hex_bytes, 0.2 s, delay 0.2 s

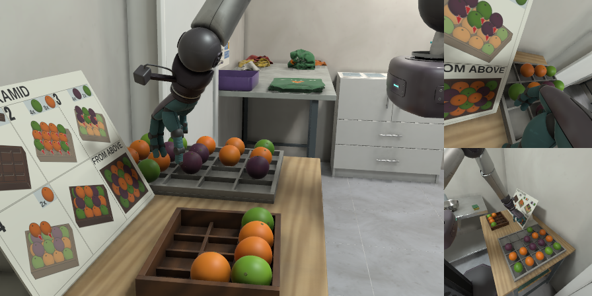R -106 264 903, 5 100 -5, -57 7 82, 65, tips 15 7 125, 24 87 125, 7 87 126, -10 40 66, -22 39 60. Base. Camera 1205, 0 27 96, 100 -1 0

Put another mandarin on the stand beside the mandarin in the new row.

753A3D7F37C480C83B522800800800800800800800800800800800800800800800800800800
